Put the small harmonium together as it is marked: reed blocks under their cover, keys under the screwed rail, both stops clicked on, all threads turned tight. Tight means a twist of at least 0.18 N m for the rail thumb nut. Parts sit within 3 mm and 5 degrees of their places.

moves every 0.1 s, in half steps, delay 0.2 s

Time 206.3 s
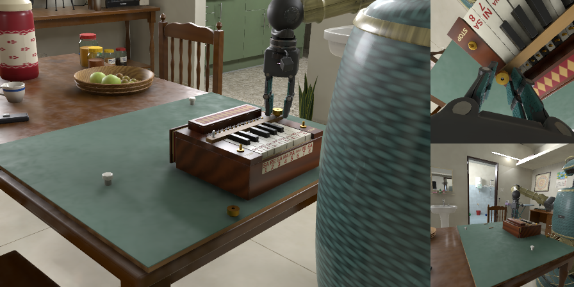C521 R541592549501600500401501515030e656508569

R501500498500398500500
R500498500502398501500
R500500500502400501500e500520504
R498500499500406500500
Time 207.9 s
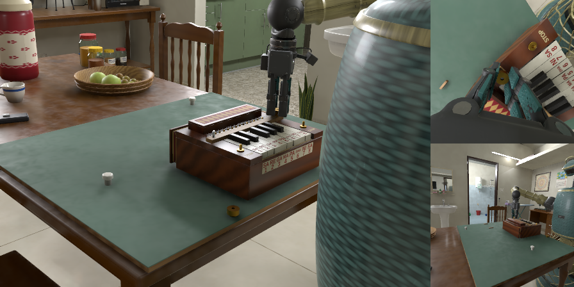C521 R540592549500600500474500404021e657514571

R500500500500586500500
R500500500500598500500
R500500500500602500500
R500500500500602500500e499492497
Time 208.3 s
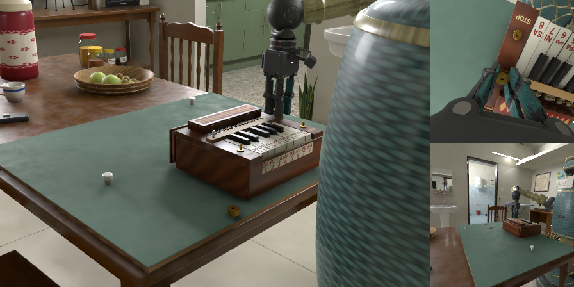C521 R540592549501600500429500430021e656512570

R500500500500602500500
R500500500500602500500
R500500500500604500500
R500500500500606500500
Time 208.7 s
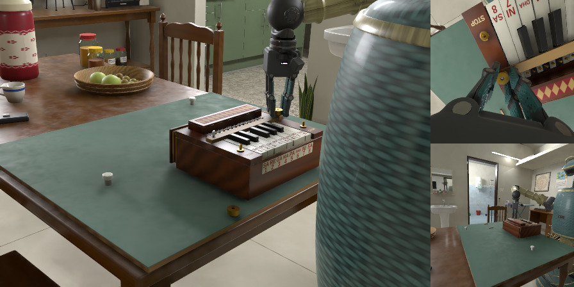C521 R540592549500600500401500489021e656510569

R500500500500606500500
R500500500500608500500
R500500500500608500500e496486495
R500500500500606500500
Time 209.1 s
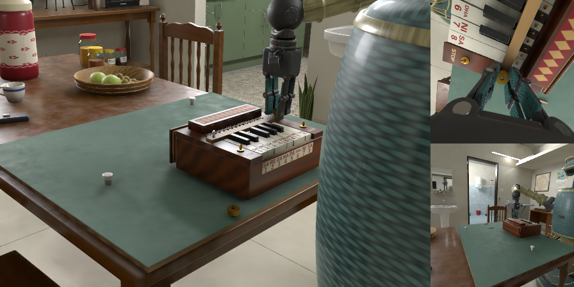C521 R540592549500600500422500562021e655506568

R500500500500606500500
R500500500500608500500
R500500500500606500500
R500500500500606500500e495480492
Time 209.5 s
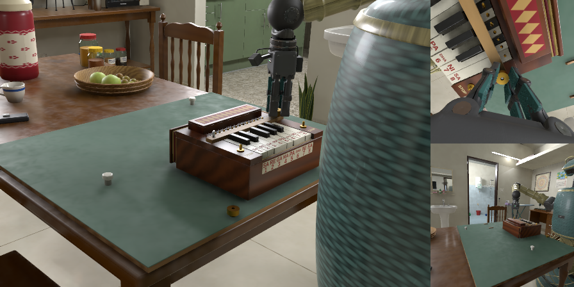C521 R540592549500600500500500600021e654502567

R500500500500608500500
R500500500500608500500
R500500500500606500500
R500500500500608500500
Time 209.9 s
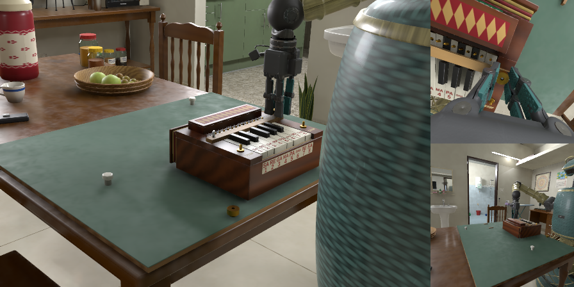C521 R540592549500600500571500570021e653497565

R500500500500608500500
R500500500500606500500e491470485
R500500500500606500500
R500500500500602500500
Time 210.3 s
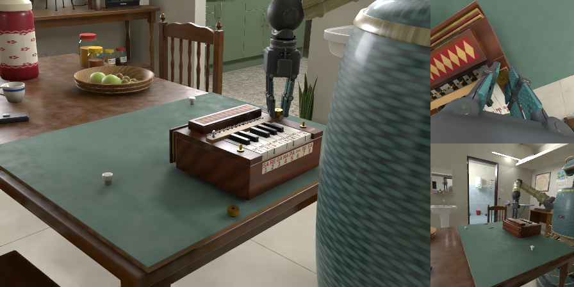C521 R540592549500600500600500498021e651489561

R500500500500586500500
R500500500500564500500e491478487
R502500501500534500500
hold
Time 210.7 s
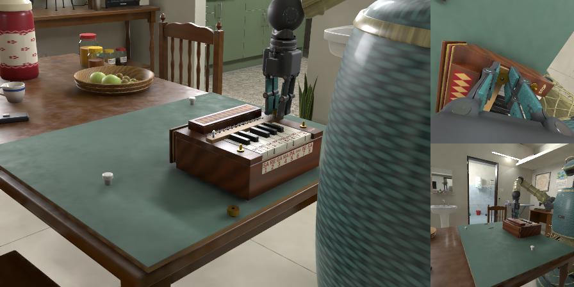C521 R540592548500600500576500435021e648482558

hold
R500500500500500500500
hold
hold
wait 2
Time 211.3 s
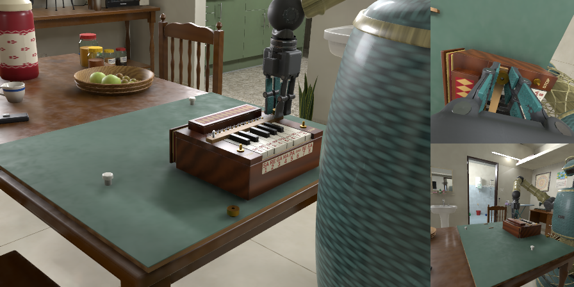C521 R540592548500600500569500428021e648481557

R500500500500500500500
hold
hold
hold
R500500500500498500510
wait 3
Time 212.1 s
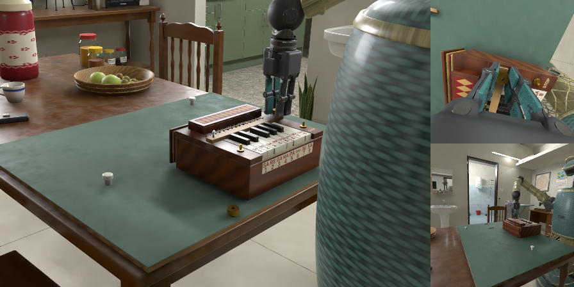C521 R540592549500600500569500428027e648481557

R498498499500488500500
R500498500501464498500
R500500500501436498500
R500500500500414500500
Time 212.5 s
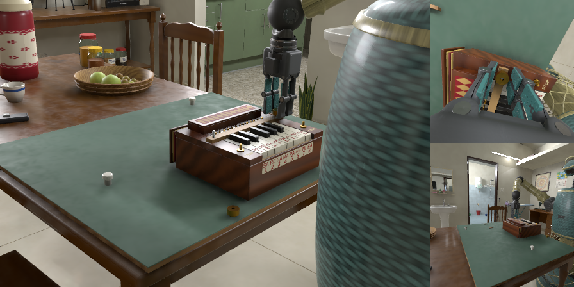C521 R540592549500600500574500433031e648482557

R500500500500400500500
R501500498500394500500
R499500497500392500500
R498500499500394500500e513538518
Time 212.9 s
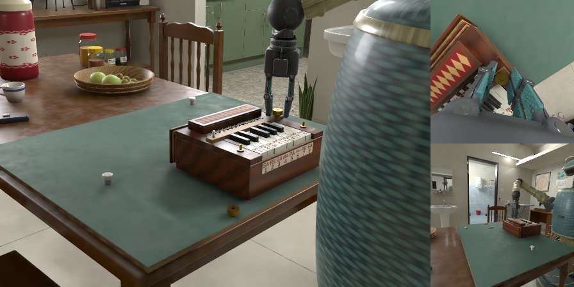C521 R541592549500600500600500492031e650487560

R498500499500394500500
R500500500500394500500
R498500499500392500500
R499500497500394500500
